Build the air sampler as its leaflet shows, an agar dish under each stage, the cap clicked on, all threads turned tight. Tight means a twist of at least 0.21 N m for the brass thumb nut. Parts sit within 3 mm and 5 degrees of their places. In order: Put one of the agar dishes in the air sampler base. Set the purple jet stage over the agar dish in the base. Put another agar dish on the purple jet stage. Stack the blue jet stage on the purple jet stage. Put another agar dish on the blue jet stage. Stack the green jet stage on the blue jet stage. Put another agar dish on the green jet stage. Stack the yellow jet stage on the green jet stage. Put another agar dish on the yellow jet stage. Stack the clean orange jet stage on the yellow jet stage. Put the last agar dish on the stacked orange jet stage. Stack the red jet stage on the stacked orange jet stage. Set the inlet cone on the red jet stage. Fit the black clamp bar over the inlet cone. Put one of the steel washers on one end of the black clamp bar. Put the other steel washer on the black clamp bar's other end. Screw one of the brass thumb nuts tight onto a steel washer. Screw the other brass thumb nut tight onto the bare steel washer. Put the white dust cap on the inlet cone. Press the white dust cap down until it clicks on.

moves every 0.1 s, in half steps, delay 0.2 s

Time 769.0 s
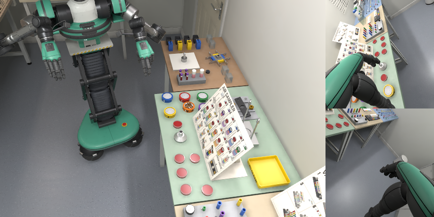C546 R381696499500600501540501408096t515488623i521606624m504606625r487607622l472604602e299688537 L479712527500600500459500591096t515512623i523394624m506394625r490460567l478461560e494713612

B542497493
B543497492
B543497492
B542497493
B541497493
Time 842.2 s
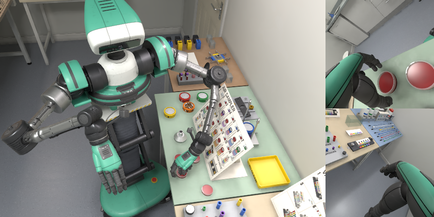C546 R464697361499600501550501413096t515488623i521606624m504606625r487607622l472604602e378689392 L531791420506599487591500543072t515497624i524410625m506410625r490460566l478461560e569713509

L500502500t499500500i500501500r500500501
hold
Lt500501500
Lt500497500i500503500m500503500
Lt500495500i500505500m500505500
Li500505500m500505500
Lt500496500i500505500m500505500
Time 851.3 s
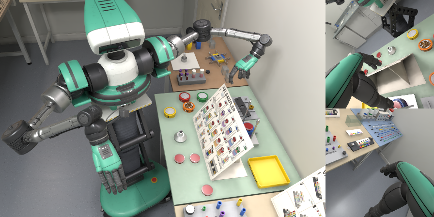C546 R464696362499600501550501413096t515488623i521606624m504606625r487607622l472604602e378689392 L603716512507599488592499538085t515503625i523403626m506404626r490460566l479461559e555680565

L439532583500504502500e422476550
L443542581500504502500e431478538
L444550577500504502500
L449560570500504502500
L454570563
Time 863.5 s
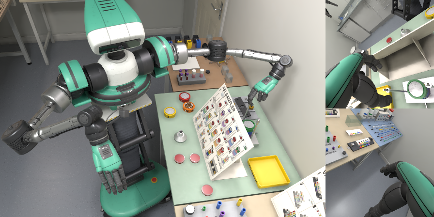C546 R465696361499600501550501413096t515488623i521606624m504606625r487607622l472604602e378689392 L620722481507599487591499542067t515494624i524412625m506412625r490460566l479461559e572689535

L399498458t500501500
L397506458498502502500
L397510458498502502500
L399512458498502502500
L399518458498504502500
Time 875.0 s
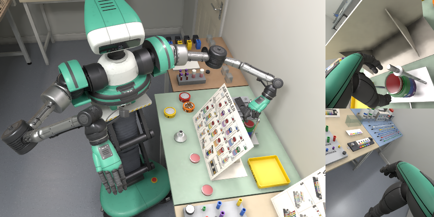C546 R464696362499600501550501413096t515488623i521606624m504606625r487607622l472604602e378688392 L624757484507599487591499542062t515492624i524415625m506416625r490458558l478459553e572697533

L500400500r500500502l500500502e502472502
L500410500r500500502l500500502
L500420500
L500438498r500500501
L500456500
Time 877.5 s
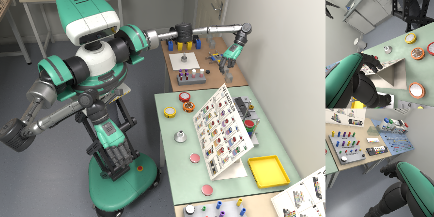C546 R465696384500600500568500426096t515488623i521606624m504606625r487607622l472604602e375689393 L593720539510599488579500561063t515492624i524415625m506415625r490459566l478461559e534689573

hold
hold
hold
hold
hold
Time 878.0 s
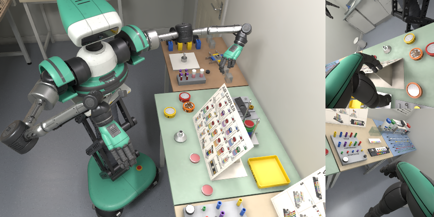C546 R468697384499600501569501428096t515488623i521606624m504606625r487607622l472604602e376689393 L593721541508599489578500563063t515492624i524415625m506415625r490459566l478461559e531689575

hold
hold
hold
L490482497500502500500t500503500i500497500m500496500
L473466496500504500500t500509500i500491500m500491500e488482526
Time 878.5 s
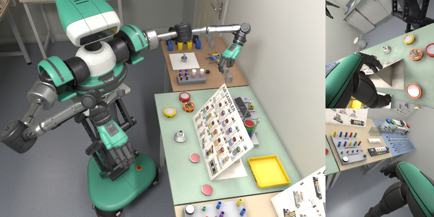C546 R467697384499600501569501428096t515488623i521606624m504606625r487607622l472604602e375689393 L592721541509599489578500563063t515492624i524415625m506415625r490459566l478461559e531689576

L446472490500508500500t500510500i500489500m500489500
L421488483500512500500i500493500
L406500479500514502500
L398508478498516502500
L396514477498516502500
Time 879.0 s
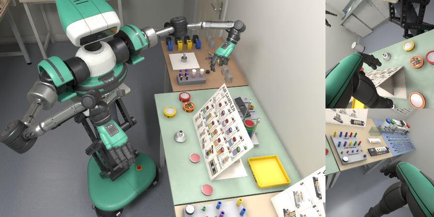C546 R467696384499600501569501428096t515488623i521606624m504606625r487607622l472604602e376689393 L579716538509599489582499557084t515502624i524404626m506403625r490459566l478461559e526685584

L396520477498516502500
L398526476498516502500
L400534478498516502500
L406544479498514502500
L410552479498514502500
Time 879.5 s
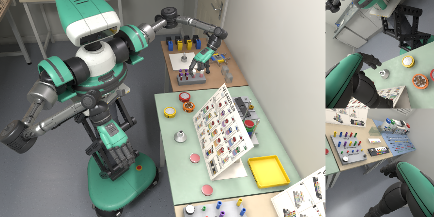C546 R467696384499600501569501428096t515488623i521606624m504606625r487607622l472604602e376689393 L552721531507599488590499544085t515503624i524404626m506403625r490459566l478461559e513679598

L416562480498514502500
L423570483498512502500
L433578485500510500500
L442584488500510500500
L452590489498508500500
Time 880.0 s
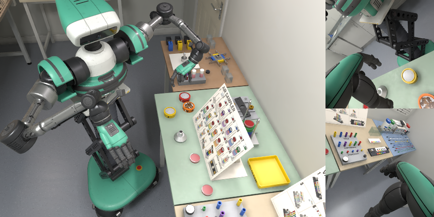C546 R467696384499600501569501428096t515488623i521606624m504606625r487607622l472604602e376689393 L529738526505599487594500533085t515503624i524404626m506403625r490459566l478461559e506676603

L460594492498506500500
L471598494500506500500
L477598495
L485592496
L492582499498502500500
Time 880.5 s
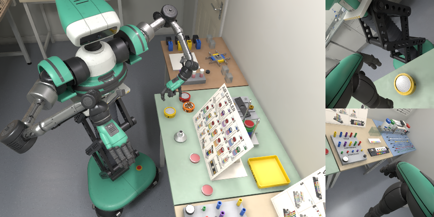C546 R467696384499600501569501428096t515488623i521606624m504606625r487607622l472604602e376689393 L519761523504599487596500527085t515503624i524404626m506403625r490459566l478461559e510678600

L496564501
L498544500
L498522500
hold
hold
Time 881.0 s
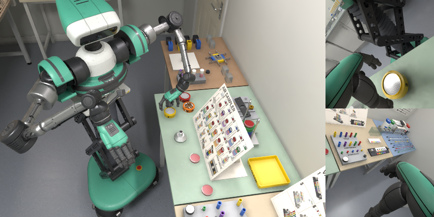C546 R467696384499600501569501428096t515488623i521606624m504606625r487607622l472604602e376689393 L517782523503599486597500526085t515503624i524404626m506403625r490459566l478461559e517684595

hold
hold
L502518502
L505536503
L504544501
L502542500
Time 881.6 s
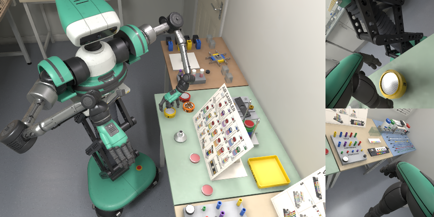C546 R466696384499600501569501428096t515488623i521606624m504606625r487607622l472604602e376689393 L517784523503599486597500526085t515503624i524404626m506403625r490459566l478461559e518685594

L500532500
L500520500
hold
L498502500
hold
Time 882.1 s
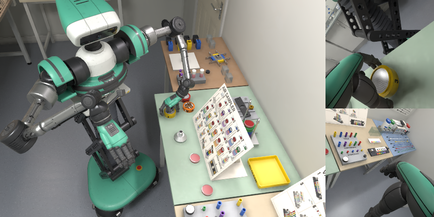C546 R467696384499600501569501428096t515488623i521606624m504606625r487607622l472604602e376689393 L517793523503599486597500526085t515503624i524404626m506403625r490459566l478461559e521689591

hold
Lt500495500i500502500m500503500
Lt500493500i500504500m500505500
Lt500493500i500504500m500505500
Lt500494500i500504500m500505500
Lt500494500i500504500m500505500
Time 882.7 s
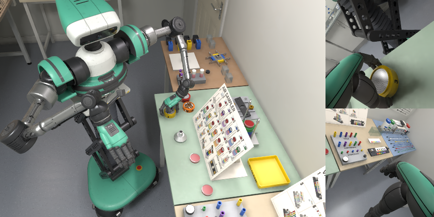C546 R467696384499600501569501428096t515488623i521606624m504606625r487607622l472604602e376689393 L517793523503599486597500526078t515499624i524406626m506406625r490459566l478461559e521690591

Lt500494500i500504500m500505500
Lt500497500i500501500m500501500
Lt500492500i500502500m500503500r500500499l501500499
Lt501486500i499505500m500505499r500500497l501500497
Lt501485500m500507500
L500496500t501485500i499507501m500508500r500500497l501500497
L500478500r500500497
L500456500i500508500l500500498
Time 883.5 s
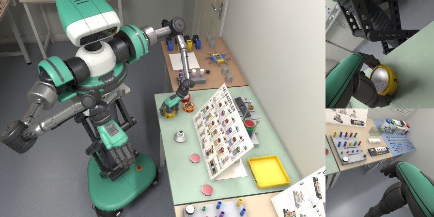C546 R467696384499600501569501428096t515488623i521606624m504606625r487607622l472604602e376689393 L517793523504599486597500526068t515493624i524409625m506410625r490459563l479461557e521690591

L500432500t500486499r500500497l500500498
L500414500e470470531
L500402500r500499497l500499498
L500398500
L500396500
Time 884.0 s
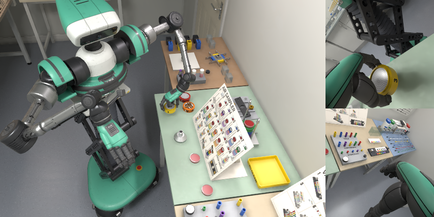C546 R467696384499600501569501428096t515488623i521606624m504606625r487607622l472604602e376689393 L517782523504599486597500526068t515493624i524410625m506410626r490460559l479461554e516684595

L500396500r499499499l500499499
L502394500
L502396500
L500406498r500499499l500499499
L500416498
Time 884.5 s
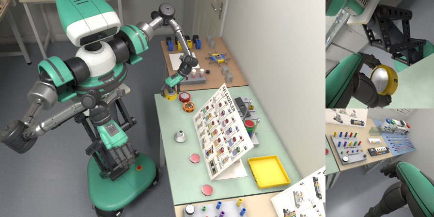C546 R467696384499600501569501428096t515488623i521606624m504606625r487607622l472604602e376689393 L517751523504599486597500526068t515493624i524410625m506410626r490458557l478459552e506676603

L502434500
L502454500e498508502
L502476500
L500492500
hold
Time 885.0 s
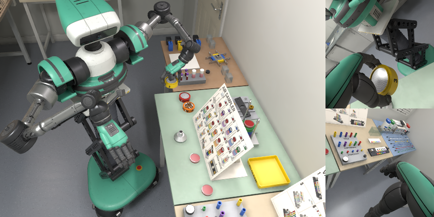C546 R467696384499600501569501428096t515488623i521606624m504606625r487607622l472604602e376689393 L517731523504599486597500526068t515493624i524410625m506410626r490457556l478458551e502675605

hold
hold
B504501497
B511502491
L504500497 B519503485
B526504480
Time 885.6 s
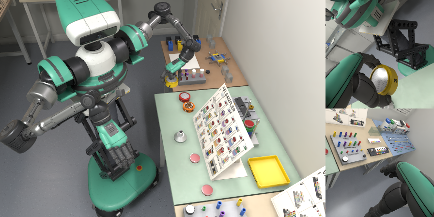C546 R466696384499600501569501427096t515488623i521606624m504606625r487607622l472604602e376688393 L518730522504599486597500525068t515493624i524410625m506410626r490457556l478458551e503676605

B533505476
B537505472
L502500498502500500500 B540505469
B541506468
B540506469
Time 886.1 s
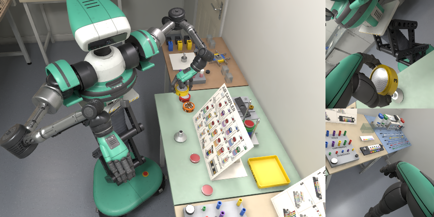C546 R469696371499600501563501422096t515488623i521606624m504606625r487607622l472604602e378688388 L531730506502599486598500518068t515493624i524410625m506410626r490457556l478458551e522676589

B538506470
B535505473
B530504477
B524503482
Lt502485500i498507501m501507499 B516503487
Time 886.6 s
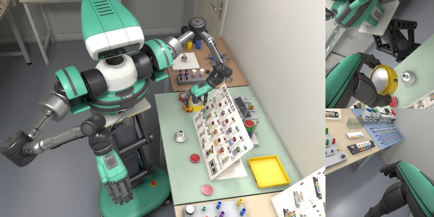C546 R470697352499600501553501415096t515488623i521606624m504606625r487607622l472604602e382688380 L548730478501599486600500506068t515493624i524410625m506410626r490457556l478458551e548676563

B508502493
hold
hold
hold
Lt500486499
